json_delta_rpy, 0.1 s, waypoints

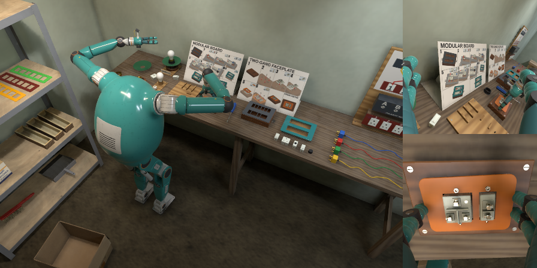R 475 -253 867, 6 -2 -100, 8 -100 3, 105, tips 0 -63 145, 12 59 147, -12 59 147. L 533 214 1163, 64 -76 -7, -70 -62 35, 126, tips 0 75 145, 12 -74 147, -12 -74 147. Base. Camera -862 -991 2171, 58 35 -73, 51 -86 0

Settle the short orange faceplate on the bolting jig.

{"right": {"position": {"x": -0.1, "y": -0.5, "z": -0.5}, "rotation": {"roll": 0.1, "pitch": 0.0, "yaw": 0.4}, "grip": 0.73, "thumb": {"thumb_x": 0.0, "thumb_y": 6.1, "thumb_z": 1.0}, "index": {"index_x": 0.0, "index_y": -4.7, "index_z": 1.0}, "middle": {"middle_x": 0.0, "middle_y": -4.2, "middle_z": 0.7}}, "left": {"position": {"x": -0.1, "y": 0.6, "z": 0.0}, "thumb": {"thumb_x": 0.0, "thumb_y": 0.2, "thumb_z": 0.5}, "index": {"index_x": 0.0, "index_y": 0.1, "index_z": 0.1}, "middle": {"middle_x": 0.0, "middle_y": 0.1, "middle_z": 0.1}}, "base": {"forward": 0.5, "left": 0.4, "turn_left": 0.0}}
